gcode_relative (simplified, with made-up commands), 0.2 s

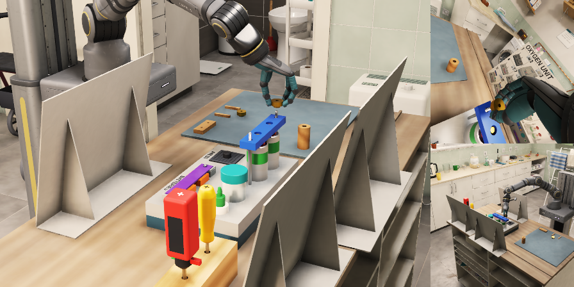R 627 -152 204, 0 1 -100, 87 49 0, 20, tips 12 21 105, 20 53 106, 5 54 105. Base. Camera 1119 -1451 689, -41 82 -39, 90 44 -1

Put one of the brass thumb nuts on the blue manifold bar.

G91 G1 X0.4 Y-0.1 Z-0.1 A0.0 B0.0 C0.0 S5.0
